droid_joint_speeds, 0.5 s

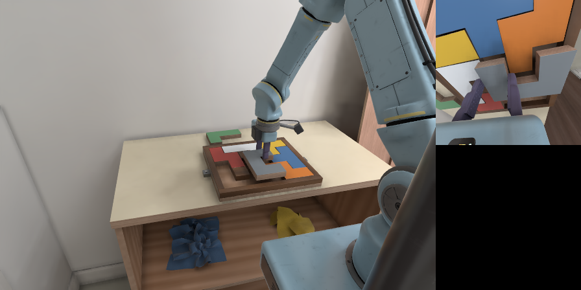R joints -1 34 15 122 -27 31 -68, 473 94 65, -1 0 -100, -100 -2 1, 43. Torso joints 506. Base. Camera -167 384 486, 85 -19 -49, -22 -98 0

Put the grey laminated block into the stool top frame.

[-0.02, 0.05, -0.03, 0.01, -0.01, -0.07, 0.04, 0.59, 0.000, 0.000, 0.000, 0.000]
